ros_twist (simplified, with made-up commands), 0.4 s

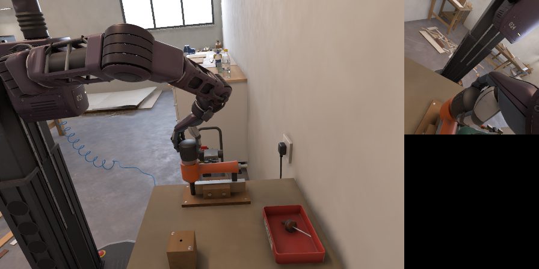R 427 -153 185, 0 0 -100, -91 42 0, 49, tips 13 7 105, 19 67 105, 4 69 105, -11 63 102, -23 63 91. Base. Camera 398 -809 524, 11 90 -41, 98 -15 -9

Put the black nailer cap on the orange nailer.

twist: {linear: {x: -0.014, y: 0.006, z: -0.007}, angular: {x: -0.04, y: -0.14, z: 0.00}}
gripper: {position: 0.034}
thumb: {thumb_x: -0.004, thumb_y: -0.001, thumb_z: -0.002}
index: {index_x: -0.002, index_y: 0.002, index_z: 0.000}
middle: {middle_x: 0.000, middle_y: 0.000, middle_z: 0.000}
ring: {ring_x: 0.000, ring_y: 0.000, ring_z: 0.000}
little: {little_x: 0.000, little_y: 0.000, little_z: 0.000}
cmd_vel: {linear: {x: 0.000, y: 0.000}, angular: {z: 0.000}}
